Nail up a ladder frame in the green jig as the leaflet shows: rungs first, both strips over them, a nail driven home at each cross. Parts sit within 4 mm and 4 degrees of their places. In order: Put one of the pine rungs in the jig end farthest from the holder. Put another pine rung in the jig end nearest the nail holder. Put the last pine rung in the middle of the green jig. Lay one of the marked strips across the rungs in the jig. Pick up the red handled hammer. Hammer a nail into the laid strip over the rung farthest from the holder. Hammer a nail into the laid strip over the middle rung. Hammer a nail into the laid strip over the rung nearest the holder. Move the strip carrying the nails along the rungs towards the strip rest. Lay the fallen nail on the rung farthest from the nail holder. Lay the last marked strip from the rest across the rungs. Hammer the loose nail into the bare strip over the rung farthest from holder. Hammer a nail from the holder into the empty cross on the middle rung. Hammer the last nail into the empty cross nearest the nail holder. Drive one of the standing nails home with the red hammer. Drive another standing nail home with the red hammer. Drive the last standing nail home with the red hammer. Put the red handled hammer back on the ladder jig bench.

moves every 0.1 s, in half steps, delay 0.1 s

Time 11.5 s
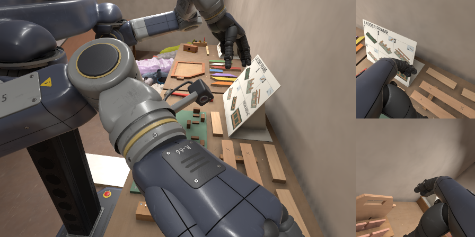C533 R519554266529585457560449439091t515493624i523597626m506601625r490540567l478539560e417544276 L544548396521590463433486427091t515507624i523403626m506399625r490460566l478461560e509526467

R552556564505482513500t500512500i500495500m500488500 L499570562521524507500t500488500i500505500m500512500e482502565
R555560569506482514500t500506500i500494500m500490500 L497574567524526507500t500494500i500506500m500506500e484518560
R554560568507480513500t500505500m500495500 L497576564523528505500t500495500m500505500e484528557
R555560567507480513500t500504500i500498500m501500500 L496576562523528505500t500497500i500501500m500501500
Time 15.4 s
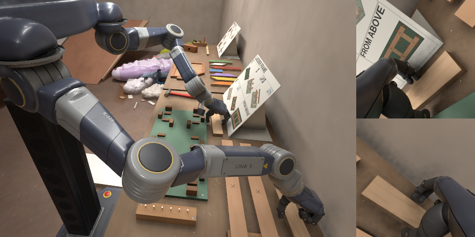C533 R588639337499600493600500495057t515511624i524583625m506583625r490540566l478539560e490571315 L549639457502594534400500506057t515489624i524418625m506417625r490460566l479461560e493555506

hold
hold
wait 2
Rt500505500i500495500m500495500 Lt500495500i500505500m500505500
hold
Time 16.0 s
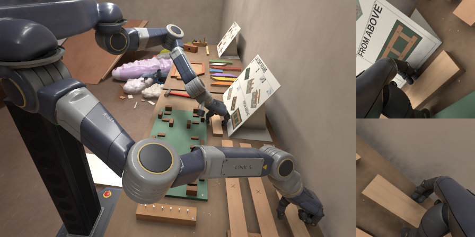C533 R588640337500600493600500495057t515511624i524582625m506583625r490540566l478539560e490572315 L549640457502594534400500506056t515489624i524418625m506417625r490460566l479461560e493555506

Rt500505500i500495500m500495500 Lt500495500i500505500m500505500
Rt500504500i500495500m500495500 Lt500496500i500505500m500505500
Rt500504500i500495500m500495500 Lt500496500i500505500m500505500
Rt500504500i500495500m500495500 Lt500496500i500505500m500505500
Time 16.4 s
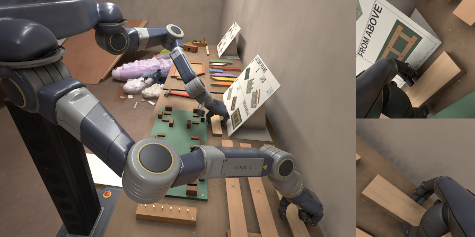C533 R588640337500600493600500495043t515517624i524575625m506576625r490540566l478539560e490572315 L549640457502594534400500506043t515483624i524425625m506424625r490460566l479461560e493555506

Rt500499500i499500500m500498500 Lt500501500i499500500m500502500
Rt500504499i500499499m500498499 Lt500496499i500502499r500500499l500500499
Rt500509499i500497500m500497499r500500497l500500498 Lt500491499i500504500m500503499r500500497l500500498
Rt501512498i500495499m500495498l501500497 Lt501488498i500505499m500505498l501500497
Rr500500497 Lr500500497
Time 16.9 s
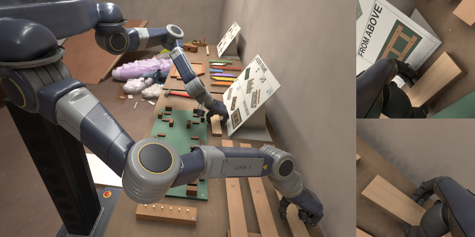C533 R588640337500600493600500495040t515518624i524574625m506574625r490540564l478539559e490572315 L549640457502594534400500506040t515482624i524426626m506426626r490460564l478461558e493555506

Rt501512498i499493499m500494498r500500497l501501497 Lt501488498i499507499m500506498r500500497l501499497
Rr500500497 Lr500500497
Rr500500497l500500498 Lr500500497l500500498
Rm500494499r500500497l500500498 Lr500500497l500500498
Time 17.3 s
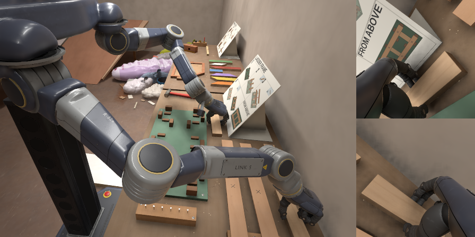C533 R588640337500600493600500495040t515519624i524573625m506573625r490540561l479540555e490572315 L549640457502594534400500506040t515481624i524427625m506426625r490460561l479460555e493555506

Le494516503
Rr500501498l500501498 Lr500499498l500499498e482540510
Le473560511
Le469566509
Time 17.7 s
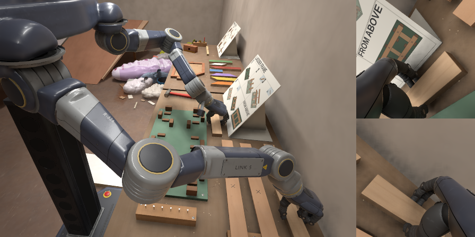C533 R588640337500600493600500495040t515519624i524573625m506573625r491541558l479541553e490572315 L549640457502594534400500506040t515481624i524427625m506426625r490460558l479460552e491559507

Rr499501498l500501498 Lr500499499l500499499e469566504
Le469566498
R497486500 L500486500e477546498
R497460500r500502499e504478493 L500458500t500488498m500506499r499499499e493508502
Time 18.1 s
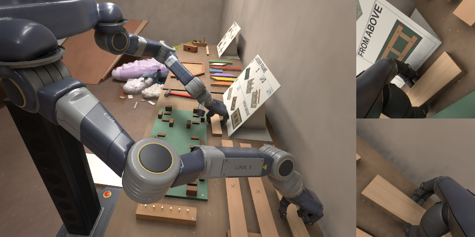C533 R588639337500600493600500495040t515519624i524573625m506573625r490542556l478542551e490572315 L549640457502594534400500506040t515481624i524427625m506426625r490459557l478459551e483573508

R496432499500498500500e504464484 L497428500500502500500e503474508
R489410503500496500500e499460477 L492406500500506500500e505456515
R472414512501488501500e488468466 L484412502500514500500e495456523
R447442521501476501500e474484455 L472446503500526500500e475466532
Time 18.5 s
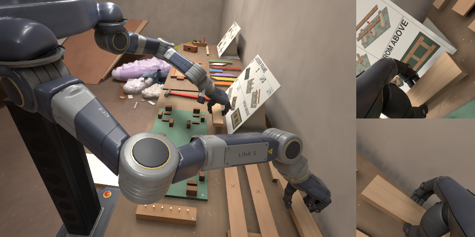C533 R587624338500600493600500497040t515519624i524573625m506573625r490543555l478542550e489565310 L549623457504594534400500510039t515481624i524427626m506426625r490458556l478459551e482570511

R430472527500468500500e462500450 L465478505500534500500
R424490530500464500500e458508454 L462492505500536500500
R424498530501462501500e460512461 L462498505500536500500
R424502530501464501500e461510466 L463500507500538500500
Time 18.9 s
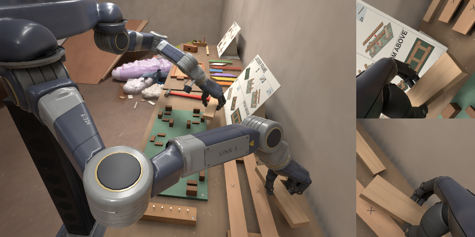C533 R572618344502600493598500522040t515519624i524573625m506573625r490543555l478542550e481564299 L542618458512594532406500535039t515481624i524427626m506426625r490458556l478459551e474564519

R424502530501464501500 L463500507499538501500
R423500529501464501500 L463500507499536501500
R423500529501464501500 L463498507500536500500
R424500530500462500500e466508478 L462498505500536500500
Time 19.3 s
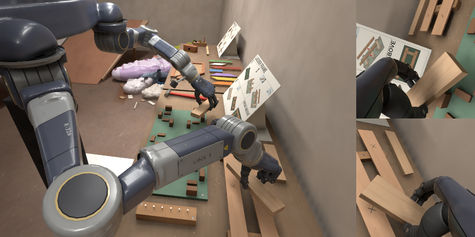C533 R556618351504600494588500547040t515519624i524573625m506573625r490543555l478542550e472566292 L534619460520594528420500560039t515481624i524427626m506426625r490458556l478459551e461559525

R426500529500462500500e473500482 L462500505500538500500
R426500529500464503500 L463500507500538500500
R426500529501464501500 L463500507499538501500
R426500529501464501500 L463500507499538501500
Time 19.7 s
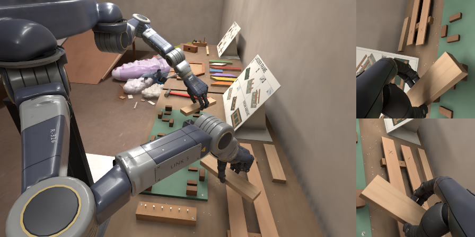C533 R540619357505600495571500570040t515519624i524573625m506573625r490543555l478542550e464567287 L526619461528594521441500580039t515481624i524427626m506426625r490458556l478459551e452547529

R427500527500466500500 L466500506500534500500
R433500524500468500500e483500492 L469500509500532500500e484464496
R435500524500470503500 L470500508500532500500e462522508
R433498527500468503500 L468498505500534500500e449554512
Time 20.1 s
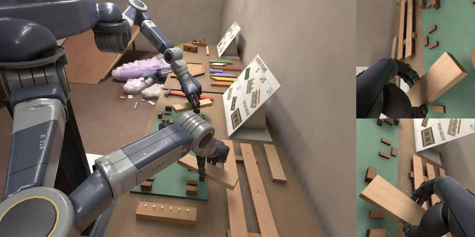C533 R525619363506600496551500586040t515519624i524573625m506573625r490543555l478542550e458569285 L520619462532594513463500593039t515481624i524427626m506426625r490458556l478459551e449532528

R427498530500466500500 L465498505500536500500t502488498r500499499e454554508
R426498529500464500500 L463498504500538500500e460550504
R427502527501464501500 L463502504500538500500e469546501
R433518524501468501500 L466516506500536500500e480540500
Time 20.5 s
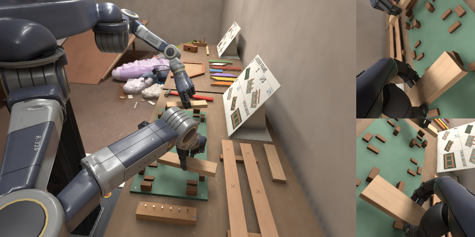C533 R509619370507600498526500597040t515519624i524573625m506573625r490543555l478542550e455569284 L512619463534594504490500599039t516481624i524427626m506427625r490457556l478459551e437542530

R443532523500472500500 L472530506500532500500e490538499
R464538515500482500500 L482538502501520501500
R485538505 L492540500501508501500
R496524499 L497526500
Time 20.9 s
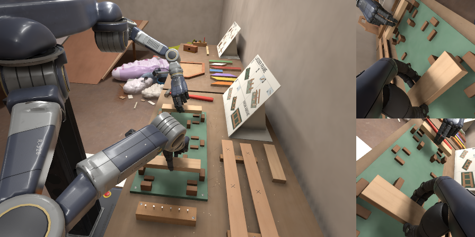C533 R499626375507600499509500600040t515519624i524573625m506573625r490543555l478542550e453572284 L507626464534594497509500600039t516481624i524427626m506427625r490457556l478459551e434551530

hold
hold
hold
R499510501 L497510500500502500500
R500522503501498501500 L496522499500504500500
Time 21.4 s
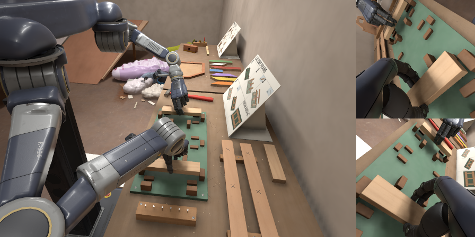C533 R499628374507600499509500600040t515519624i524573625m506573625r490543555l478542550e452574285 L507628464534594497509500600039t516481624i524427626m506427625r490457556l478459551e435553530

R500526503 L497524497t500488498
R499524501 L499522499
R497522500 L499522501e510510498
R496520499 L497520500
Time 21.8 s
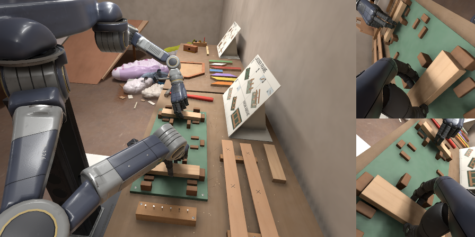C533 R499633375506600500508499600040t515519624i524573625m506573625r490543555l478542550e452577286 L507633464534594496511500599040t516481624i524427626m506427626r490457556l478459551e435557529

R499512499 L499510499
hold
hold
hold
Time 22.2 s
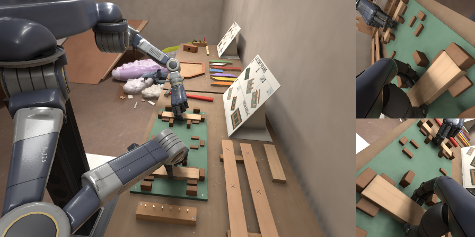C533 R499636375506600500509499600040t515519624i524573625m506573625r490543555l478542550e451579286 L507636464534594496511500599039t516481624i524427626m506427626r490457556l478459551e436558529

Rt501506499i500497499m500497499 L497500500t500494499i500503499m500503499
Rt499500500i500499500m500499500 Lt501500500i500501500m500501500
Rt500499500i500502500m500502500 Lt500501500i500498500m500498500
Rt500498500i500503500m500503500 Lt500502500i500497500m500497500
Rt500497500i500504500m500504500 Lt500503500i500496500m500496500
